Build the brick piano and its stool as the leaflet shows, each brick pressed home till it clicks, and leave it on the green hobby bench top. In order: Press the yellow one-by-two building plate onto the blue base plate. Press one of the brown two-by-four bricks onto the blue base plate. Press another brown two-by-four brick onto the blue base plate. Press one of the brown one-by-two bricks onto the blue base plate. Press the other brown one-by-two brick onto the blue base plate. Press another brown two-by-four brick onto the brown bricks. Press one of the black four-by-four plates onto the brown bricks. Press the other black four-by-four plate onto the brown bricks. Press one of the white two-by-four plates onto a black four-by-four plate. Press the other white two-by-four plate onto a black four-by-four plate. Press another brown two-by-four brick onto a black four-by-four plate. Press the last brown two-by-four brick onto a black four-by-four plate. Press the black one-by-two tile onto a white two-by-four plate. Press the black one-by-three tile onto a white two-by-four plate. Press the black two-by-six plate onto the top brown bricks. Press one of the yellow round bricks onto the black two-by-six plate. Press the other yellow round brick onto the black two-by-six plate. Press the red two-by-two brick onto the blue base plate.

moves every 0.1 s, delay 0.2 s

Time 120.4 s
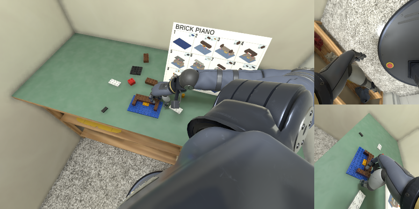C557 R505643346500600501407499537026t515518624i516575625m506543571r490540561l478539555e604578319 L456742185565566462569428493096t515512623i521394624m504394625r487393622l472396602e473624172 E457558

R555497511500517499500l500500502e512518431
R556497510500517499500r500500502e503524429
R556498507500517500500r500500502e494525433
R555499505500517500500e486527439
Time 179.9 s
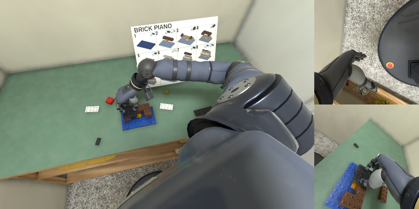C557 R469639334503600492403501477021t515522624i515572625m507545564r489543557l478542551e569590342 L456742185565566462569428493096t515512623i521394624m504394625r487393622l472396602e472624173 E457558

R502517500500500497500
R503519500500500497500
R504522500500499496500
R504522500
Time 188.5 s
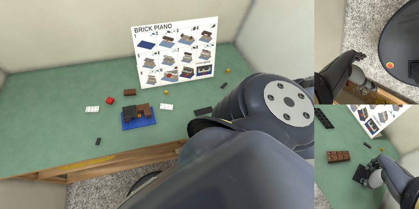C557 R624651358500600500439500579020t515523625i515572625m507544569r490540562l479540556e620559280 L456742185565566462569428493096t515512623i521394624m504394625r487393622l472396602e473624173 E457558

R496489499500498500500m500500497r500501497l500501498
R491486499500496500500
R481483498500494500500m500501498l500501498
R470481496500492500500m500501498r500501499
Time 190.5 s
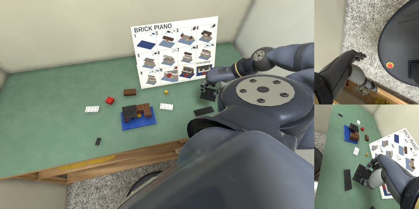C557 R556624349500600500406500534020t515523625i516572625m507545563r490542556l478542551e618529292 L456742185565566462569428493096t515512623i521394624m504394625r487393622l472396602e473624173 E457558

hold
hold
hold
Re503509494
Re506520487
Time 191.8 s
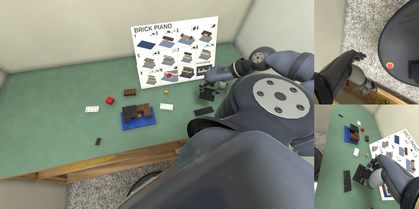C557 R555624349500600500406500534020t515523625i516572625m507545563r490542556l478542551e621548282 L456742185565566462569428493096t515512623i521394624m504394625r487393622l472396602e473624173 E457558

Re493539488
Re491539489
Re488540492
Re485541493
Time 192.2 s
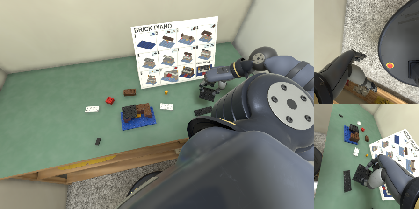C557 R555624349500600500406500534020t515523625i516572625m507545563r490542556l478542551e619565276 L456742185565566462569428493096t515512623i521394624m504394625r487393622l472396602e473624173 E457558

Re484538495
Re489524498
hold
hold
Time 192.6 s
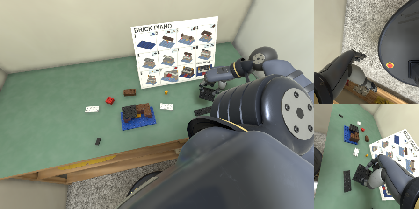C557 R555624349500600500406500534020t515523625i516572625m507545563r490542556l478542551e613582273 L456742185565566462569428493096t515512623i521394624m504394625r487393622l472396602e473624173 E457558

R495500499500499500500
R488501498500497500500e504492508
R477502497500495500500e509481516
R468502496500492500500e512472526
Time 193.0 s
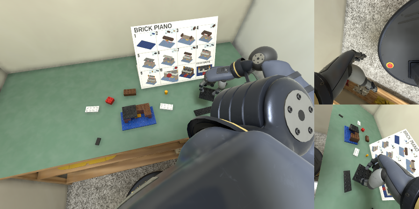C557 R555624348500600500406500533020t515523625i516572625m507545563r490542556l478542551e612584273 L456742185565566462569428493096t515512623i521394624m504394625r487393622l472396602e473624173 E457558

R458504494500490500500e511469538
R450505493500488500500
R446505492500488500500
R446504493500488501500e490486559
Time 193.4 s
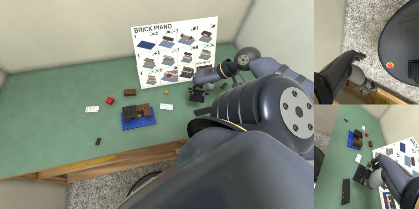C557 R541625347501600500403501523020t515523625i516572625m507545563r490542556l478542551e616574284 L456742185565566462569428493096t515512623i521394624m504394625r487393622l472396602e472624173 E457558

R447504493500488501500e485470569
R447504493500487500500e475458578
R446505493500487500500e460454581
R447506493500488501500
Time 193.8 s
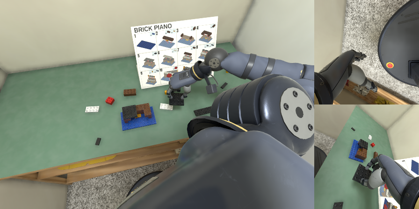C557 R519627343501600500400501504020t515523625i516572625m507545563r490542556l478542551e612565311 L456742185565566462569428493096t515512623i521394624m504394625r487393622l472396602e472624173 E457558

R450507493500489501500e446473558
R457509494500490501500e450488544 Le503502498
R469513496500492501500e462499528 Le502501500
R480516497500494501500e474505517 Le500500502
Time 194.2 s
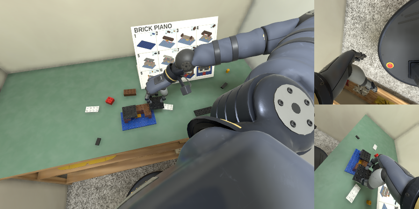C557 R497630339501600499401501486020t515523625i516572625m507545563r490542556l478542551e592548341 L456742185565566462569428493096t515512623i521394624m504394625r487393622l472396602e473624172 E457558

R491513500e486505508
R497508500e496505502
R500504500e501505499
R501502500
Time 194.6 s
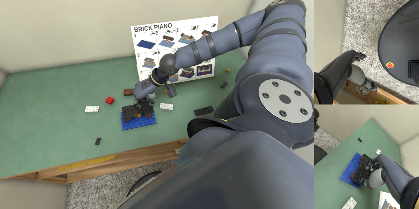C557 R487636338501600499403501477020t515523625i516572625m507545563r490542556l478542551e579549350 L456742185565566462569428493096t515512623i521394624m504394625r487393622l472396602e473624173 E457558

hold
hold
hold
R498501499
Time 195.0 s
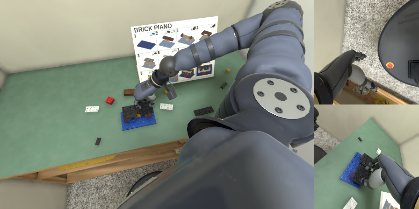C557 R487637338501600500403501477020t515523625i516572625m507545563r490542556l478542551e579551350 L456742185565566462569428493096t515512623i521394624m504394625r487393622l472396602e473624173 E457558

R496503499500501501500
R495503499
R495503499501502500500
R497503499
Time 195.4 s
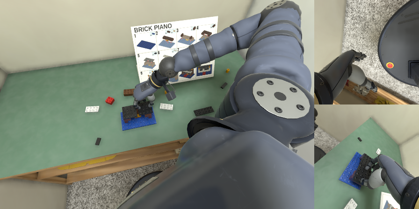C557 R486638338500600500402500478020t515523625i516572625m507545563r490542556l478542551e578551351 L456742185565566462569428493096t515512623i521394624m504394625r487393622l472396602e473624173 E457558

R499503499
R500502500
R499503500
hold
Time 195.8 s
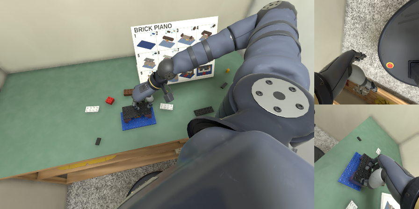C557 R485639338500600500402500479020t515523625i516572625m507545563r490542556l478542551e577552351 L456742185565566462569428493096t515512623i521394624m504394625r487393622l472396602e473624173 E457558

hold
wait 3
R499502500
R498502500
hold
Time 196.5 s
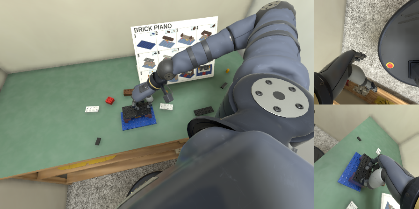C557 R484639338500600500402500479021t514523625i516572625m507545563r490542556l478542551e576552352 L456742185565566462569428493096t515512623i521394624m504394625r487393622l472396602e473624173 E457558

R500503501
hold
hold
R501506501
R502510501
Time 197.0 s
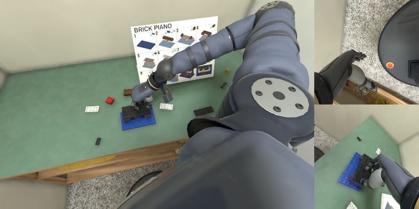C557 R484639338500600501402500479021t515523625i516572625m507545563r490542556l478542551e576552352 L456742185565566462569428493096t515512623i521394624m504394625r487393622l472396602e473624173 E457558

R503514501
R503517501
R503520501
R504523502
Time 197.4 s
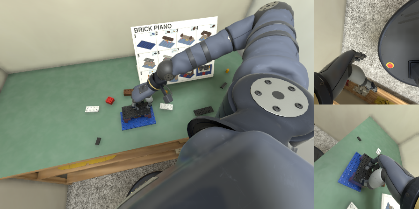C557 R484640338499600501402500479021t514522625i516572625m507545563r490542556l478542551e575552353 L456742186565566463569428493096t515512623i521394624m504394625r487393622l472396602e473624174 E457558

hold
R505522502
hold
hold
R504516501
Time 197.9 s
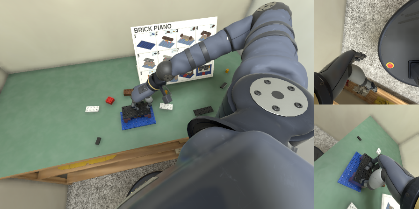C557 R483641339500600501402500479022t514521624i515571625m507545563r490542556l478542551e574553354 L456742186565566463569428492096t515512623i521394624m504394625r487393622l472396602e472624175 E457558

R502511501i501489498r500501500
R500506501t502510498i501493499m500500502r500500501l500499501
R499501500t501500500i500502501m500499506r500499506l501499503
R499500500t501494500i500508501m500497509l501498507
Rt501493500i500510501m499499509r500499507l501498506
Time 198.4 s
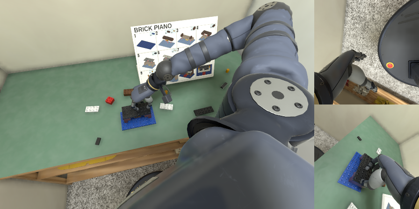C557 R483640338500600501402501479022t514521624i515571625m507545563r490542556l478542551e575552352 L456742185565566462569428493096t515512623i521394624m504394625r487393622l472396602e473624173 E457558

Rt500492500i499509500r500499505
Rt501494500i500503500l500500502
Rt500497500
Rt500501500i500501500l500500501
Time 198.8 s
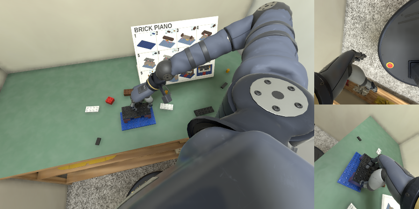C557 R483640337500600500402500479031t515515624i515579626m506543574r490540565l479539558e575552352 L456742185565566462569428493096t515512623i521394624m504394625r487393622l472396602e473624173 E457558

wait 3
Ri500500499
R499501501
hold
Ri500500501
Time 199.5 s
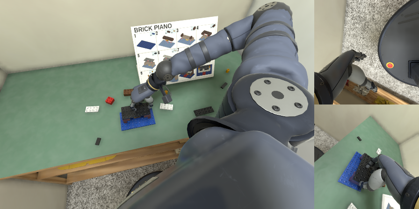C557 R483640337500600500402500479033t515514624i515580625m506543574r490540566l478539559e575552352 L456742185565566462569428493096t515512623i521394624m504394625r487393622l472396602e473624173 E457558

hold
R499497500t500503500i500498501
R499493500t500508499i500493499m501500498r500500499l501500499
R492489499t501512498i501489498m501500497r500500497l501500497
R480487498500501500500t500499500i500501500m500500501r500500501l500500501
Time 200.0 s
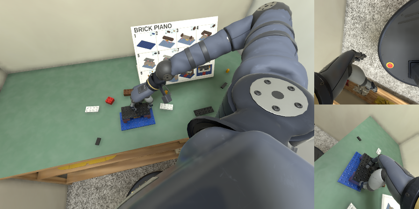C557 R483640338500600500402500479032t515514624i515579626m506543574r490540566l478539559e575552352 L456742185565566462569428493096t515512623i521394624m504394625r487393622l472396602e473624173 E457558

R465489497500502500500r500500501
R453492497500503500500l500500502
R446496497500503500500e448504516
R444499497500503500500e444505513
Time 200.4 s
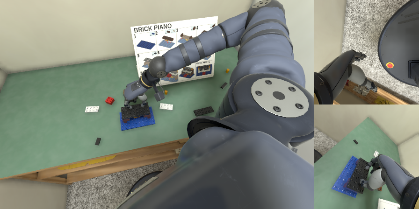C557 R477636337500600500402500480023t515520624i516574625m506543573r490540565l479539559e568552355 L456742185565566462569428493096t515512623i521394624m504394625r487393622l472396602e473624173 E457558

R444500497500503500500e445505509
R445501497500503501500e446507504
R445500498500503501500
R445501500500503501500
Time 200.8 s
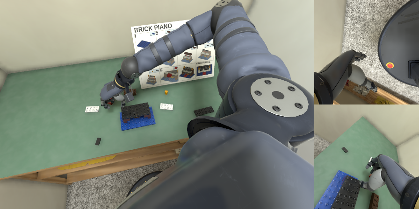C557 R451634335501600500401501485029t515516624i515577625m506543575r490540566l478539560e545554360 L456742185565566462569428493096t515512623i521394624m504394625r487393622l472396602e473624173 E457558

R450501502
R458502504501502501500
R469502510501502500500
R482503516500502500500
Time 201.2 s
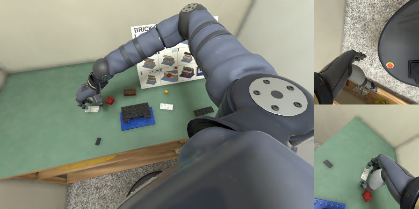C557 R428635335500600499401500489029t515516624i515577625m506543575r490540566l478539560e524557359 L456742185565566462569428493096t515512623i521394624m504394625r487393622l472396602e473624173 E457558

R492508519500502501500e493502498
R497516516
R499518510
R500515504
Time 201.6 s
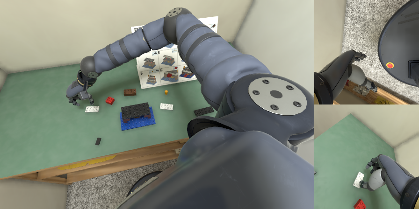C557 R419637340500600500400500492029t515516624i515577625m506543575r490540566l478539560e516558357 L456742185565566462569428493096t515512623i521394624m504394625r487393622l472396602e473624173 E457558

R500509501
hold
hold
hold
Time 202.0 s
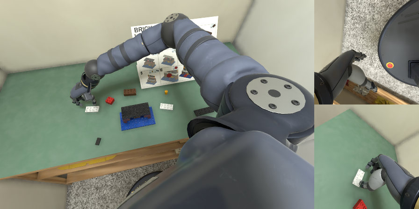C557 R418643343500600500400500492029t515516624i515577625m506543575r490540566l478539560e515562356 L456742185565566462569428493096t515512623i521394624m504394625r487393622l472396602e473624173 E457558

hold
hold
R501499500
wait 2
R500500500
hold
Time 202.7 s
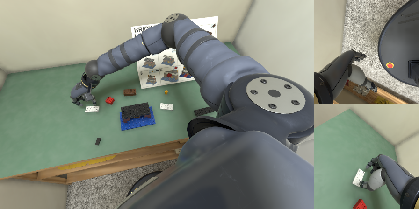C557 R419643343500600500400500492029t515516624i515577625m506543575r490540566l478539560e515562356 L456742185565566462569428493096t515512623i521394624m504394625r487393622l472396602e473624173 E457558

hold
R502503500500501500500
R503507501
R503512501
R502516500500501500500
R500516500
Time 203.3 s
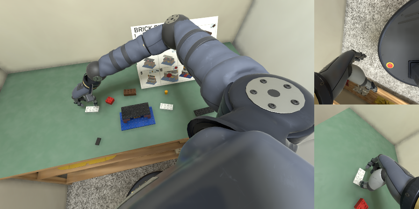C557 R419645343500600500400500493029t515516624i515577625m506543575r490540566l478539560e515562356 L456742185565566462569428493096t515512623i521394624m504394625r487393622l472396602e473624173 E457558

R500513501
R500508500
R500504500t500505500i500496500
R500502500i500495500
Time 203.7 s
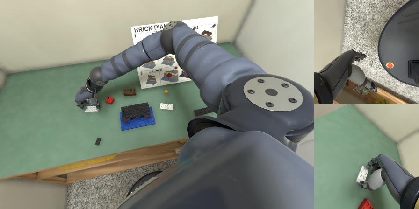C557 R420650343500600500400500494029t515516624i515577625m506543575r490540566l478539560e514566355 L456742185565566462569428493096t515512623i521394624m504394625r487393622l472396602e473624173 E457558

R500502500t500505500i500495500
Rt500504500i500495500
Rt500504500i500494500
R500502500500500499500t500505500i500494500
Rt500505500i500493500
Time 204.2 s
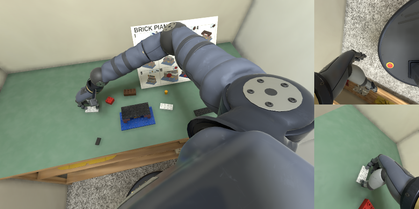C557 R419651344499600500400499494024t515520625i515574626m506543575r490540566l478539560e514567355 L456742185565566462569428493096t515512623i521394624m504394625r487393622l472396602e473624173 E457558

R501502500t500506500i500492500
Rt500503499i500495499
Rt501508498i501490497m500500498r500500499l500500499
Rt501513497i502486496m500500497r500500497l501500497
Rt501515497i502485496m500500497
Rm500500497r500500497l501501497
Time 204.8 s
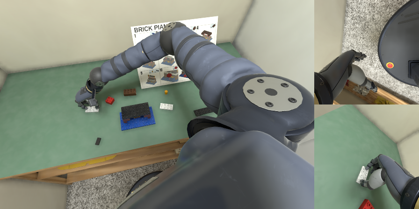C557 R419651343500600500400500494022t515520625i515572626m506543574r490540566l478539560e514567355 L456742185565566462569428493096t515512623i521394624m504394625r487393622l472396602e473624173 E457558

Rm500500497r500500497
Rm500500497l500500498
Rm500500497r500500497l500500498
R501502500
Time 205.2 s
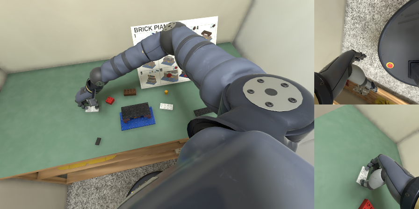C557 R419651344500600500400500494021t515521624i515570625m506543570r490540562l479540556e514567355 L456742185565566462569428493096t515512623i521394624m504394625r487393622l472396602e473624173 E457558

R501500500m500500497r500501497l500501498
R501497500
R501493500t501512498i501488498m500500497r500501498l500501498
R501486500500499500500t501508499i501492499m500501498r500501499
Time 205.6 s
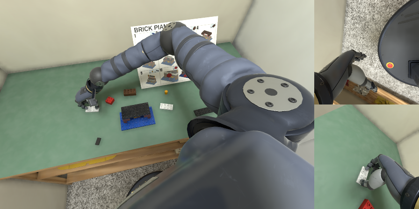C557 R419651343500600500400500494021t515521624i515570625m506543567r490540559l478540553e514567355 L456742185565566462569428493096t515512623i521394624m504394625r487393622l472396602e473624173 E457558

R503480499500498500500t500507499i500493499m500501499r500502500e504486504
R509472497499498500500m500501501r500501501l501500501e512480507
R517467495499497500500m500500502e522478509
R531471492499496500500e531483509
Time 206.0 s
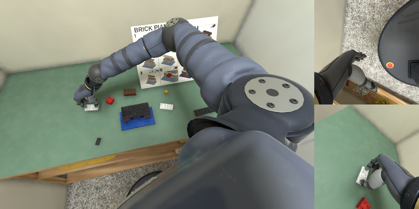C557 R420646343500600500400500493021t515521625i515570626m506544564r490542557l478541552e516563356 L456742185565566462569428493096t515512623i521394624m504394625r487393622l472396602e473624173 E457558

R542479488499496500500t501509498i502491498e541485508
R550487486498496499500t501510498i502490498m500500499r500500499l500500499
R553491485498496499500t501511498i502489497m500501498
R554494485498496499500t501513498i502487497r500501498
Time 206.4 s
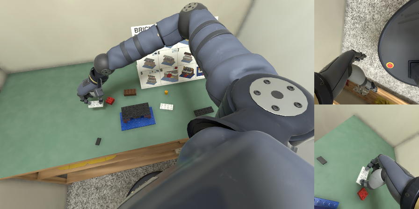C557 R432634340500600499401500488021t515521625i514570626m506544565r490542558l479541553e529556360 L456742185565566462569428493096t515512623i521394624m504394625r487393622l472396602e473624173 E457558

R553495485498496500500t501514497
R548497486498496500500i502486497m500500499l500501499
R542500488498496499500e536496492
R531507491e524496494
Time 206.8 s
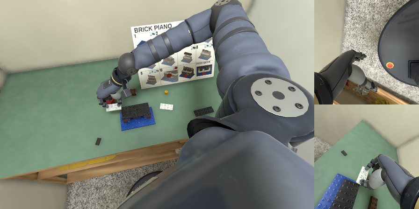C557 R455631334500600497402499482022t515521625i515570626m506545563r490543556l478541552e550553360 L456742185565566462569428493096t515512623i521394624m504394625r487393622l472396602e473624173 E457558

R519513495499498499500e513502496
R509514497t501512498i501488497
R503510500t501508499i501492498
R500506500t501507499i501493498m500500501r499500501l500499501
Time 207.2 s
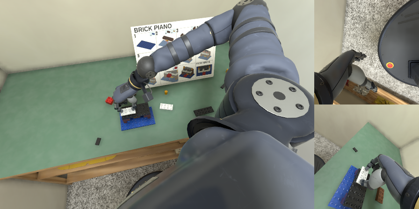C557 R469633330501600495402500478022t515521624i515570626m506545563r490543556l478542551e562552357 L456742185565566462569428493096t515512623i521394624m504394625r487393622l472396602e473624173 E457558

R500503500t500507499m500499502r500499502l501499502
Rm500499503r500499502
hold
hold
